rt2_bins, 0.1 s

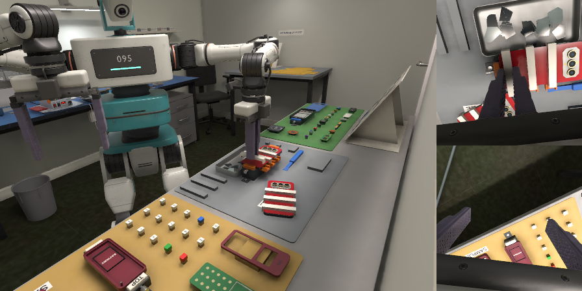R 521 -131 190, 0 0 -100, 0 100 0, 128. L 481 330 73, 0 -1 -100, -58 81 0, 12. Camera 1133 40 417, -88 25 -40, 29 96 -5

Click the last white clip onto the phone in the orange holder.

0 128 128 128 128 128 128 0 127 128 128 129 127 128 254
